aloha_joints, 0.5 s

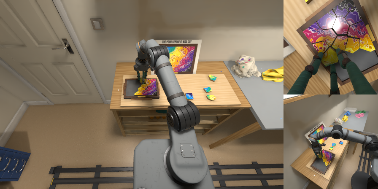R joints 2 -19 64 56 -20 70 -100, 686 141 76, 0 -1 -100, -99 -15 1, 47. Torso joints 810. Base. Camera 12 167 813, 58 -2 -82, -3 -100 0
[0.033, -0.339, 1.124, 0.980, -0.347, 1.228, -1.746, 0.37, 0.810, 0.000, 0.000, 0.000]

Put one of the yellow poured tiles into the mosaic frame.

[0.029, -0.339, 1.145, 0.973, -0.341, 1.211, -1.745, 0.32, 0.810, 0.000, 0.000, 0.000]
